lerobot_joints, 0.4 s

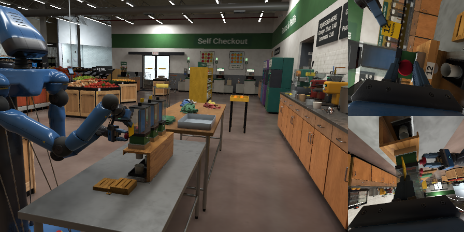R joints -13 54 86 53 -109 -42, 625 84 340, 5 79 -62, -100 5 -3, 2. L joints 15 -9 137 47 -49 54, 536 209 237, 95 -32 0, 0 0 -100, 37. Torso joints 493. Base. Camera 1215 -1154 634, -27 95 -18, 96 27 3
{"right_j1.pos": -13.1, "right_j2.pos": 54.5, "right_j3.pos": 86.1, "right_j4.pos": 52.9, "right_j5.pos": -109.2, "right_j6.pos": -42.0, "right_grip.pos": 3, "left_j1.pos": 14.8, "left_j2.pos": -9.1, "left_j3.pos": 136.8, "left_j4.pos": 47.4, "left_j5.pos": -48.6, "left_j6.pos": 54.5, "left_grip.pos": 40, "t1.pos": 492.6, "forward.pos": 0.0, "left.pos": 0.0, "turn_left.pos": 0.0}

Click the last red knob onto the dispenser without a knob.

{"right_j1.pos": -13.1, "right_j2.pos": 54.7, "right_j3.pos": 85.2, "right_j4.pos": 52.8, "right_j5.pos": -108.9, "right_j6.pos": -42.4, "right_grip.pos": 0, "left_j1.pos": 14.2, "left_j2.pos": -7.4, "left_j3.pos": 134.5, "left_j4.pos": 46.9, "left_j5.pos": -48.0, "left_j6.pos": 54.6, "left_grip.pos": 0, "t1.pos": 492.6, "forward.pos": -0.4, "left.pos": 0.0, "turn_left.pos": 0.0}
